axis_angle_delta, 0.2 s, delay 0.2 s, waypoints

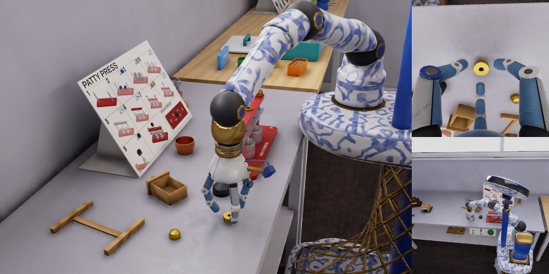R 310 556 33, -1 -1 -100, 52 86 -1, 50, tips 0 -32 147, 29 17 147, -29 17 147. Base. Camera 59 1421 669, 30 -84 -45, -95 -32 -3

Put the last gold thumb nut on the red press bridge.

position: 0.1 0.1 -1.7; rotation: 0.83 -0.36 -0.43 0.1; gripper: 1.0; thumb: 0.0 1.5 0.0; index: -1.7 -1.0 0.0; middle: 1.7 -1.0 0.0
base: 0.0 0.0 0.0
